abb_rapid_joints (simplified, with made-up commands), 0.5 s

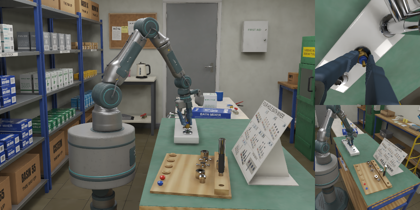R joints -34 28 119 -4 22 100, 459 281 80, 16 8 -98, 87 45 18, 24. Torso joints 175. Base. Camera 395 -1672 528, -6 98 -17, 100 6 0
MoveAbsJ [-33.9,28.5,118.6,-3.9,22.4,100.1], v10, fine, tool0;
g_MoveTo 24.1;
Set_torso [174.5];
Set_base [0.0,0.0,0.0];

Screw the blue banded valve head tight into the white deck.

MoveAbsJ [-34.5,28.5,118.5,-7.0,22.9,112.0], v30, fine, tool0;
g_MoveTo 35.3;
Set_base [0.1,0.0,0.0];
